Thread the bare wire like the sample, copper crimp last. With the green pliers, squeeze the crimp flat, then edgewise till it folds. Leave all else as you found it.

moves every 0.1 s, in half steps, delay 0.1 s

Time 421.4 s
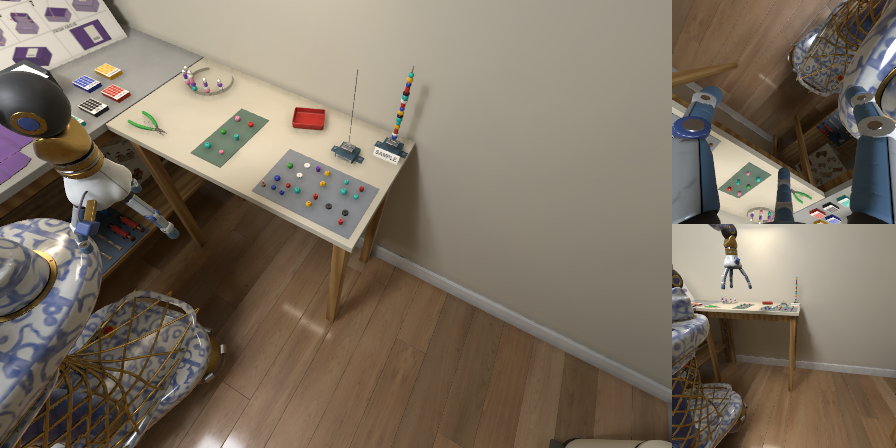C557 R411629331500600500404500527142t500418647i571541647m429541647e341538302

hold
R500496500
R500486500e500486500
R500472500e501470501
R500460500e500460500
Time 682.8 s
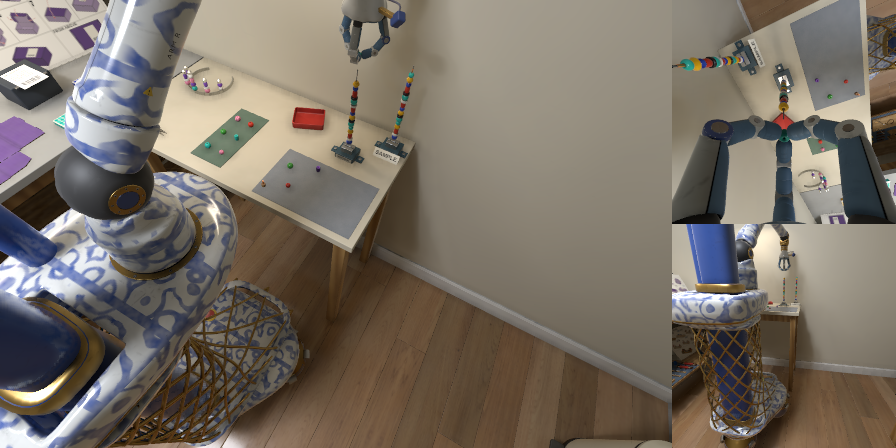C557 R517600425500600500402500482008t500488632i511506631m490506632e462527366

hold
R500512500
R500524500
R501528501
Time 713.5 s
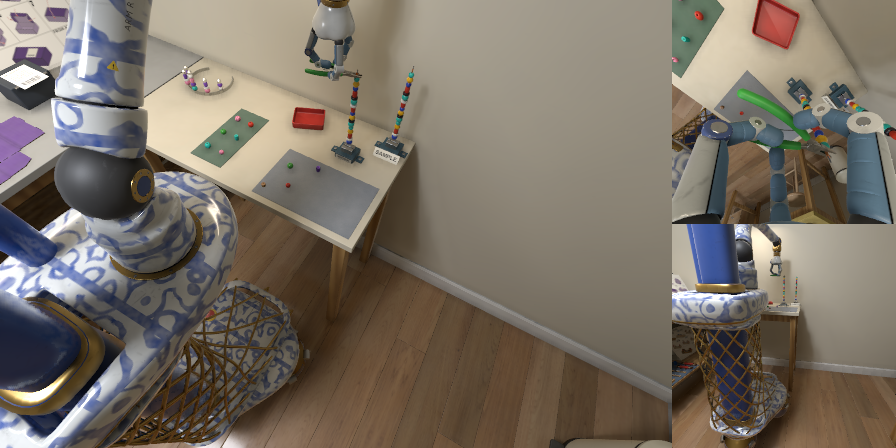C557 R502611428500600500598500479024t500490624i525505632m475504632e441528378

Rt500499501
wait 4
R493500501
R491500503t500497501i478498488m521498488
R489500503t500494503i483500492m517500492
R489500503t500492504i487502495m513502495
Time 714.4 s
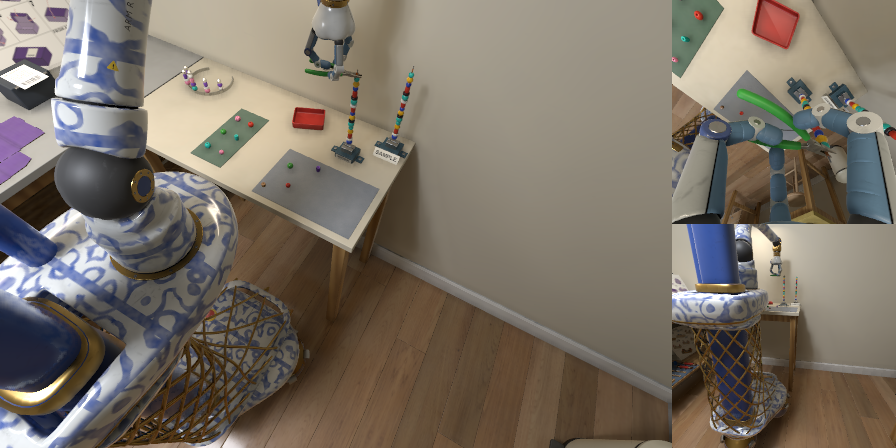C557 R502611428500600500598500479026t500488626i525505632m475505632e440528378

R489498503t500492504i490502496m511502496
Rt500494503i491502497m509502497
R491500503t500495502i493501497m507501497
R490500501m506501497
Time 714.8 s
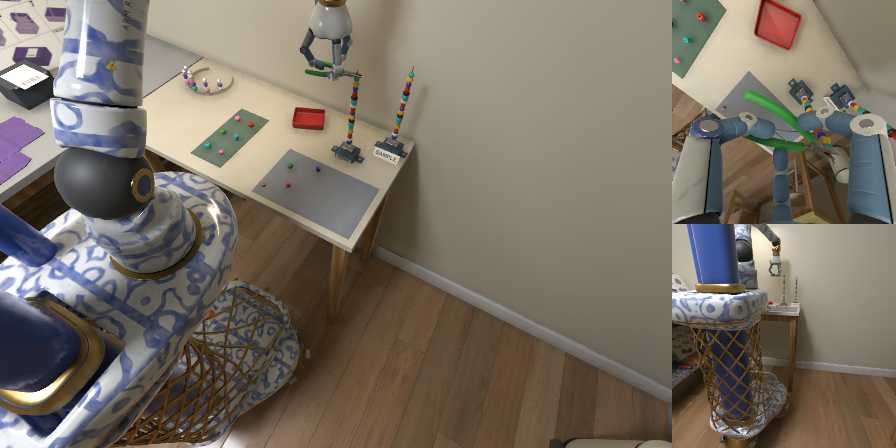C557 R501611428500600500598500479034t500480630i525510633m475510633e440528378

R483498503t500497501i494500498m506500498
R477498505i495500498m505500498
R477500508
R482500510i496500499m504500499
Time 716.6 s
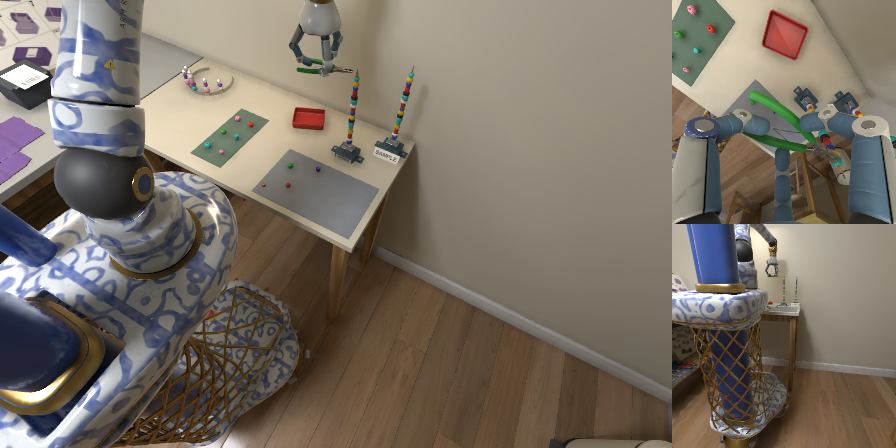C557 R495611433500600500598500479038t500475632i525513634m475512634e437528379

R499498493500490500500
R497498483500480500500
R496498476500472500500
R496500470500468500500
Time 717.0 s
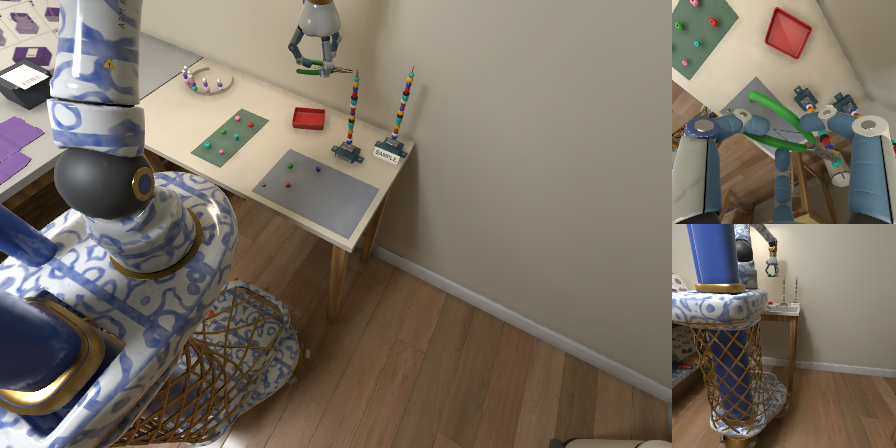C557 R495611431500600500599500487038t500475632i525513634m475512634e437526378

R497500469500464500500
R499500467499462501500
R502498467497462500500
R502498470499464499500
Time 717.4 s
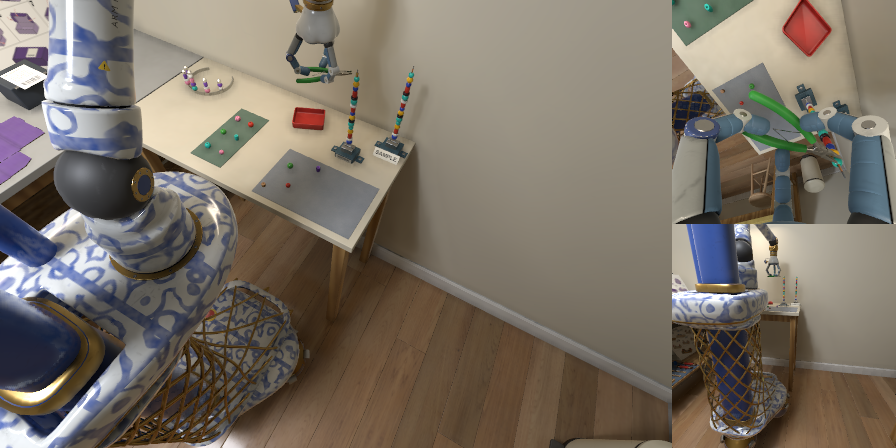C557 R494611423500600500599500517038t500475632i525513634m475512634e438521371

R504500470500464500500
R510500470500464500500
R512498472500462500500
R509498472500462500500
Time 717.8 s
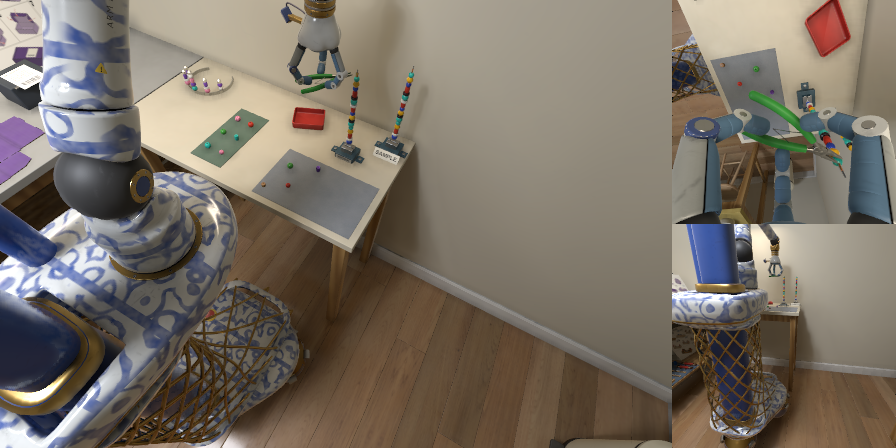C557 R496611417500600500590500544038t500475632i525513634m475512634e439518366

R512500472499464501500
R517500475499464501500
R519498476500462500500e507496493
R519498476500462500500
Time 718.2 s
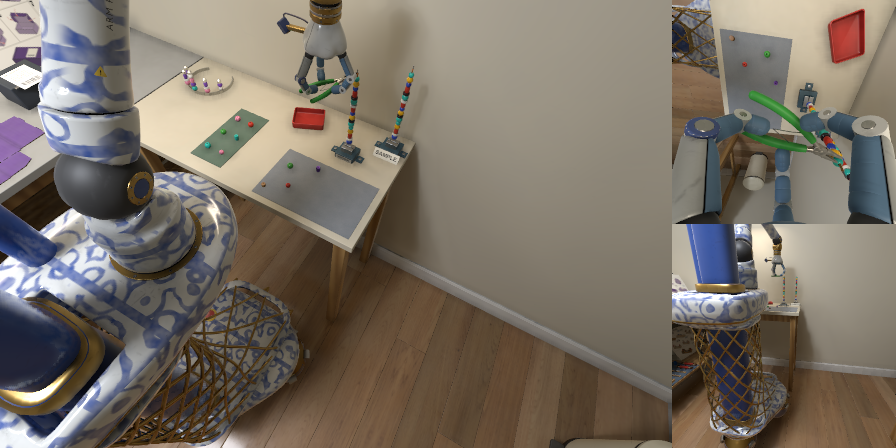C557 R499611411500600500573500568038t500475632i525513634m475512634e441517363

R520500478499464499500
R523500478499464499500
R521498482500464500500
R523498483500464500500
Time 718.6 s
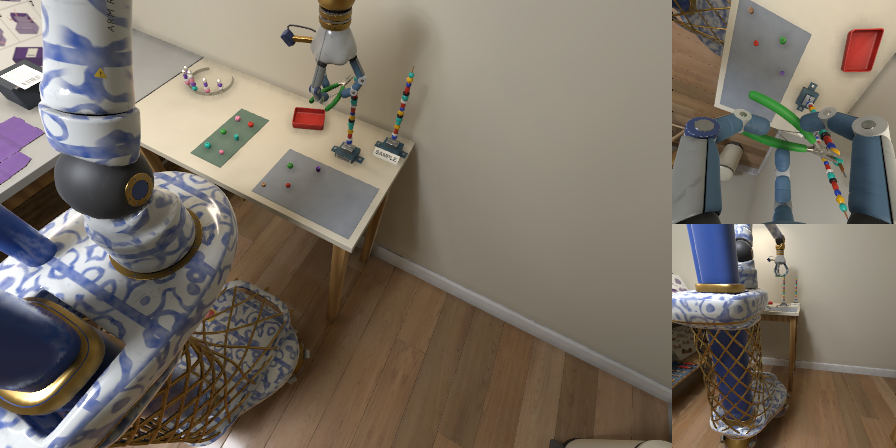C557 R503611406500600500551500586038t500475632i525513634m475512634e444517361

R526500486500464500500
R526500486500466500500
R520498489500472500500
R513498493500480500500
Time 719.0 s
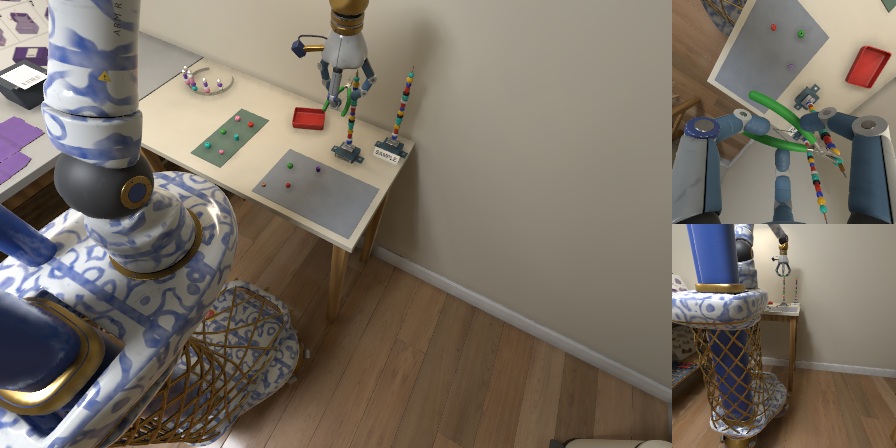C557 R509611404500600500527500596038t500475632i525513634m475512634e448517360

R507500496
R503500500
hold
R500500500500500500500
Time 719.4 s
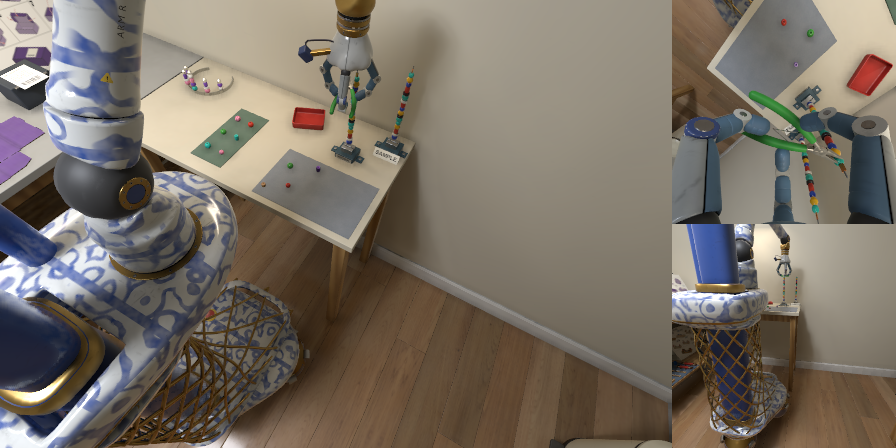C557 R510611403500600500521500598038t500475632i525513634m475512634e448517360

hold
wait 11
R504500504
R508500506
R510500507
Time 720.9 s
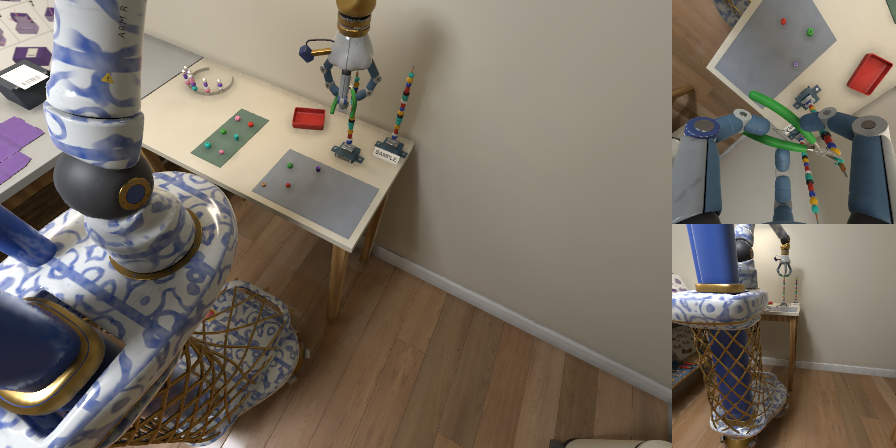C557 R511612404500600500521500598038t500475632i525513634m475512634e449518361

R506498506
R504498504
R506500506
R506500509
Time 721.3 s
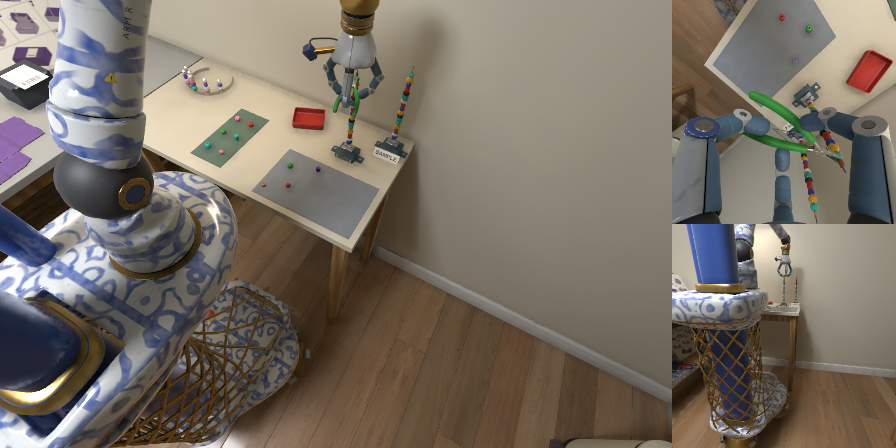C557 R512611405500600500521500598038t500475632i525513634m475512634e450519362

R506500509
R503498509
R501498510
R503498511
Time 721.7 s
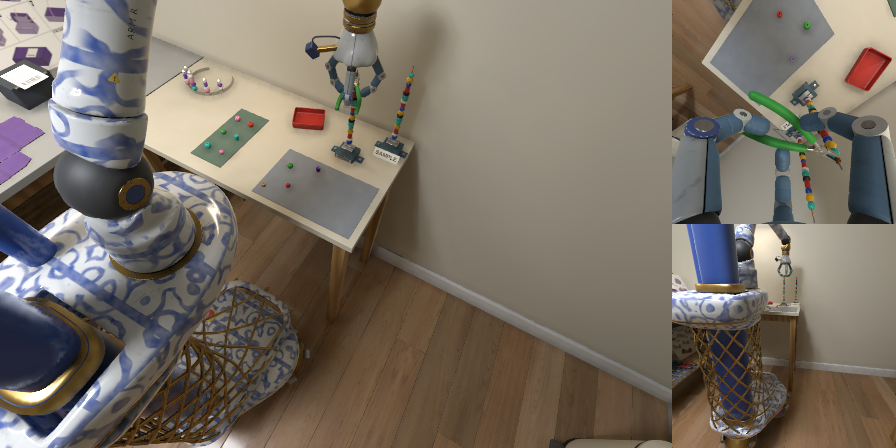C557 R513611407500600500521500598039t500475632i525513634m475512634e451520363

R503498511
R501498507
R500498506
hold
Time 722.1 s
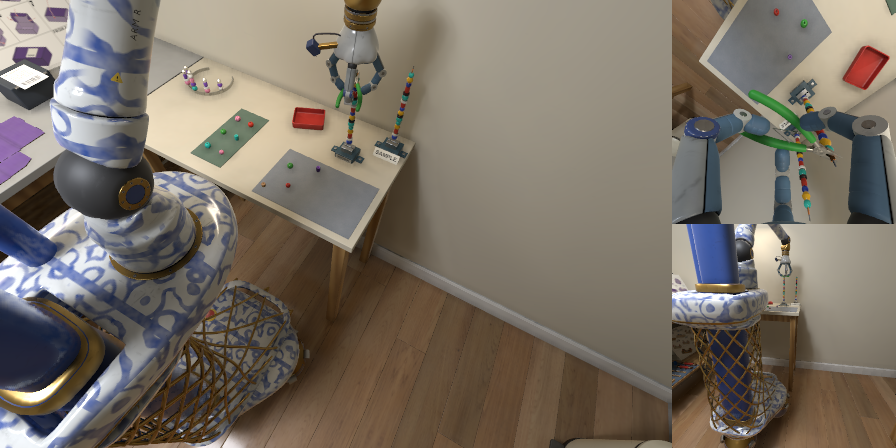C557 R514611409500600500521500598039t500475632i526512634m475512634e451521364

R500500503
hold
hold
hold
R501498501t500501500i493499498m507499498
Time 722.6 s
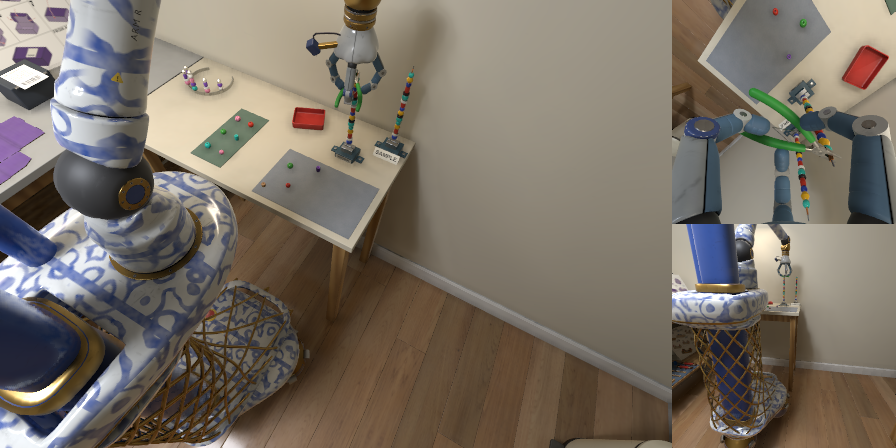C557 R514611409500600500521500598039t500475632i526512634m474512634e451521365

R501498504t500507497i486495493m514495493
R501500504t500513494i479490487m521491487
R500500506t500515491i474488481m526489481
R501500504t500510494i474490482
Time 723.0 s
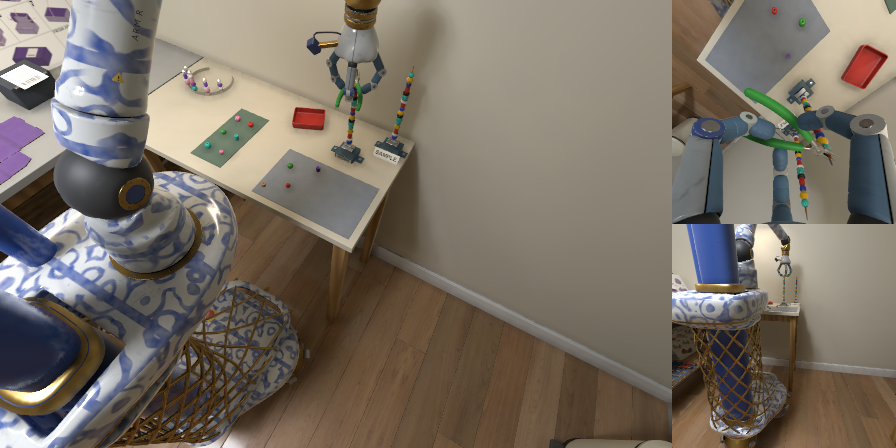C557 R514611410500600500521500598029t500486626i525508632m474507633e452521365

Rt500504498i474492483m526492482
Rt500500502m526494483
hold
hold
hold
Rt500500499
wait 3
R497498491t500497502i479497488m522497487
Rt500493504i484500492m518500492
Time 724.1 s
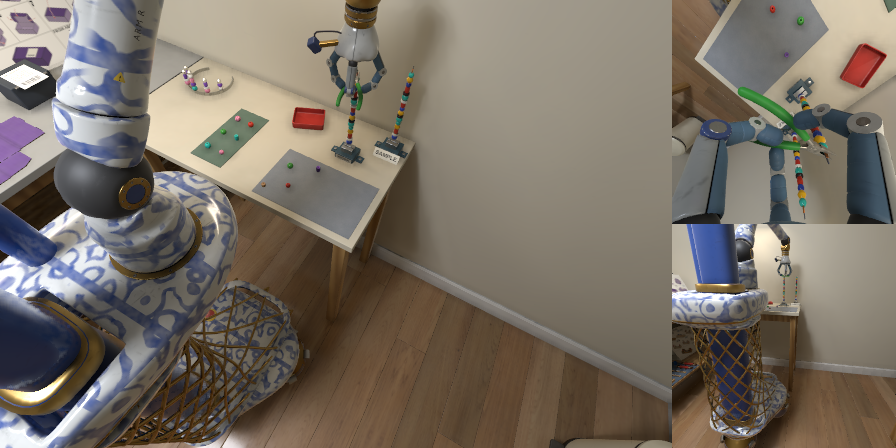C557 R514611411500600500521500598025t500490625i525505632m474505632e452522366

R497500489t500491505i487501495m514502495
R499500487t500492504i490502496m511502496
Rt500494503i491501497m509502496
R499498493t500496502i493501497m508501497
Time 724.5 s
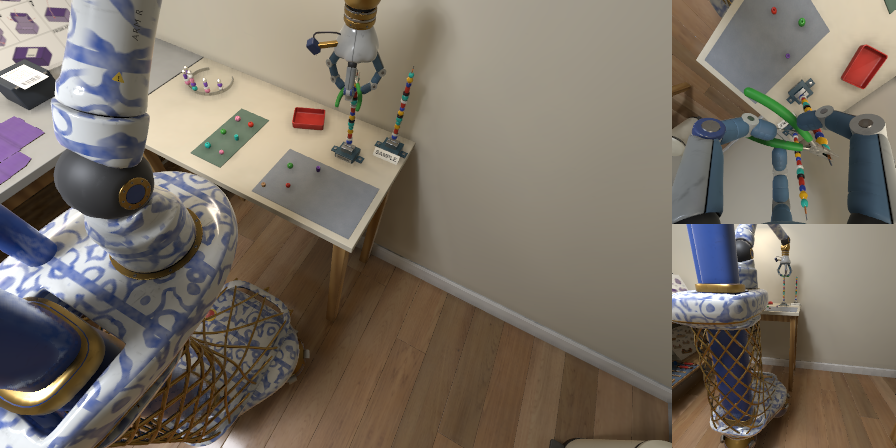C557 R514611410500600500521500598033t500481630i525510633m474510634e452521365

R499500490t500497501m507500497
R496500484t500497501i494500498m507500498
R496498479i495500498m506500498
R495498477m504500498
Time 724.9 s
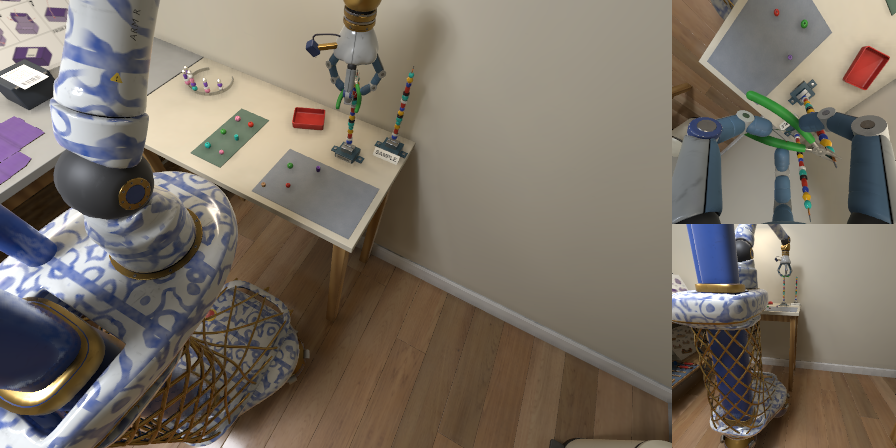C557 R513611408500600500521500598036t500477631i524512633m475511633e451520364

R493500479i496500499
R487500484t500499500
R486500491i497500499
R490498496m504500499
